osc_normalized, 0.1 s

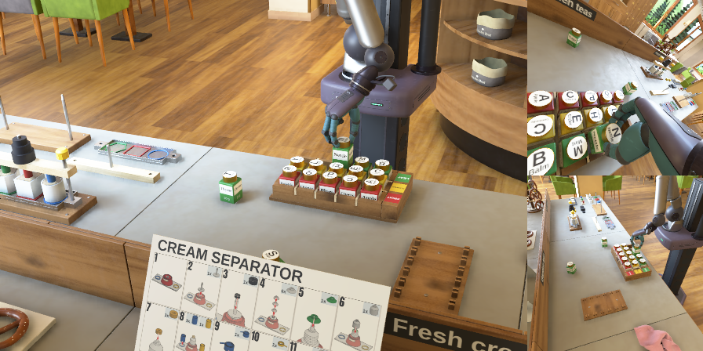R 324 59 136, 1 1 -100, 80 -60 0, 31, tips 15 21 125, 24 67 126, 6 67 125, -10 43 56, -22 42 51. Base. Camera 1737 701 881, -74 -47 -48, -51 86 -5

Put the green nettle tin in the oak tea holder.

[0.003, -0.002, -0.046, 0.000, 0.000, 0.000, 0.67, 0.000, 0.000, 0.000, 0.000, 0.000, 0.000, 0.000, 0.000, 0.000, 0.000, 0.000, 0.000, 0.000, 0.000, 0.000, 0.000, 0.000, 0.000]
